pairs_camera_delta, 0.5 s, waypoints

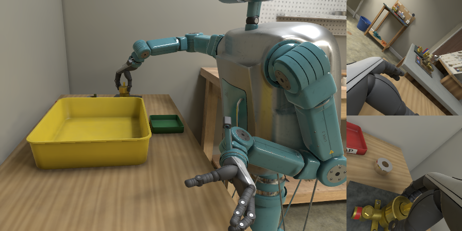R -246 -137 1331, -4 94 33, -82 -21 53, 45, tips 15 17 124, 21 77 126, 4 78 125. L 72 161 500, -79 29 -54, -61 -43 66, 96, tips 15 12 123, 21 -106 124, 4 -106 125. Base. Camera 390, 4 -94 -33

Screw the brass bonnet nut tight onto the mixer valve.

R: position x=+0 y=-1 z=+2 rotation rx=-2.4 ry=+60.7 rz=+21.7 grip=-14 thumb thumb_x=+1 thumb_y=+21 thumb_z=-4 index index_x=-1 index_y=-14 index_z=-2 middle middle_x=-1 middle_y=-9 middle_z=-2 | L: position x=+1 y=+1 z=+0 rotation rx=-0.2 ry=-0.1 rz=+0.3 | base forward=+0 left=+0 turn_left=+0.0
